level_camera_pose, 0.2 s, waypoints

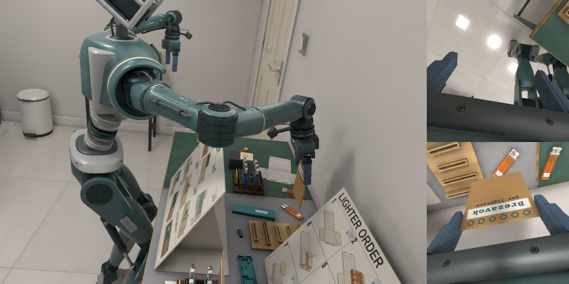R 329 522 880, 24 97 0, 0 0 100, 99. L -151 427 1565, 0 100 0, 36 0 -93, 110. Base. Camera 708, 5 46 89, 99 -11 0
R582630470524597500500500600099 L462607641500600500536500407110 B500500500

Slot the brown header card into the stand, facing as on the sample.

R577630482524597500500500600094
